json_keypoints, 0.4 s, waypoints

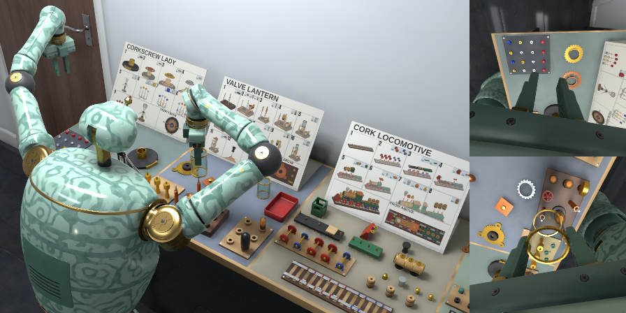R 438 -107 236, 1 0 -100, -85 -53 -1, 53. L 516 579 284, -1 0 -100, 97 -26 -1, 28. Base. Camera -683 -953 1299, 67 43 -60, 55 -84 2
{"right": {"points": [436.6, -106.5, 355.5, 468.8, -87.4, 235.8, 406.8, -126.5, 235.3]}, "left": {"points": [516.8, 578.8, 404.2, 538.6, 573.0, 283.9, 492.5, 585.4, 284.4]}, "base": [0.0, 0.0, 0.000]}

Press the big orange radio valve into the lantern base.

{"right": {"points": [401.7, -99.6, 300.8, 430.4, -80.9, 180.7, 372.2, -118.6, 180.9]}, "left": {"points": [515.5, 578.6, 404.3, 539.0, 572.7, 284.4, 492.8, 585.2, 284.3]}, "base": [0.0, 0.6, 0.000]}
